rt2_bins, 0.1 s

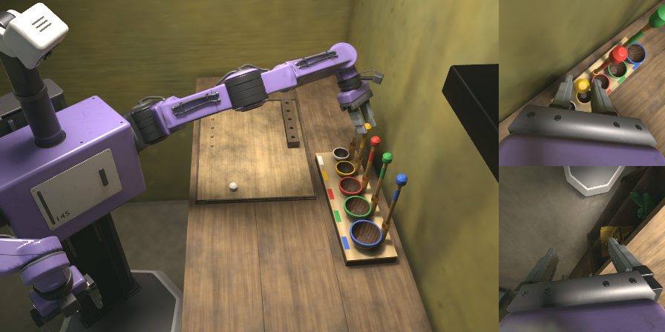R 355 -161 182, 0 0 -100, 0 100 0, 94. L 425 744 228, 57 2 -82, 4 -100 0, 36. Base. Camera 930 -194 1058, -52 49 -70, 68 73 0

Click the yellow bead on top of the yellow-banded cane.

0 128 128 128 128 128 128 0 129 128 133 128 128 128 158 128 128 128
